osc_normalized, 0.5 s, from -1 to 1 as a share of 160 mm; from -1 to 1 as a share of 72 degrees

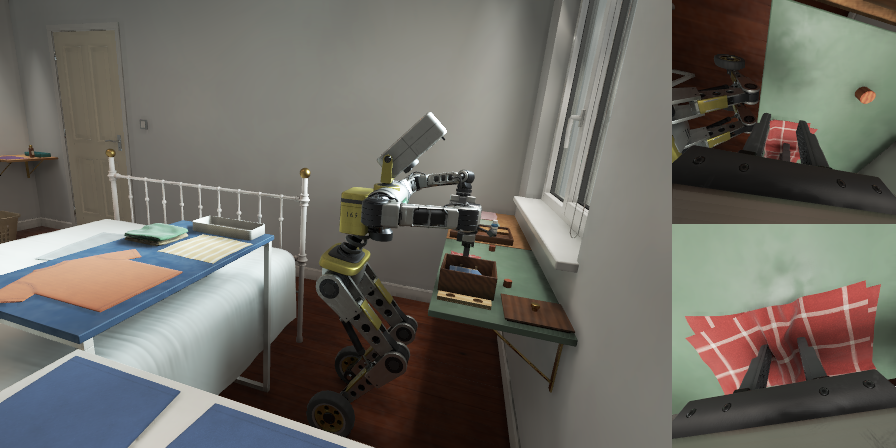R 369 143 773, 0 0 -100, -1 -100 0, 38. L 327 345 885, 1 -20 -98, 100 -1 1, 37. Base. Camera 315 -1432 1287, -30 92 -26, 94 33 6

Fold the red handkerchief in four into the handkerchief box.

[0.000, 0.005, 0.018, 0.000, 0.001, 0.000, 0.74, 0.000, 0.000, 0.000, 0.000, 0.000, 0.000, 0.33, 0.000, 0.000, 0.000]
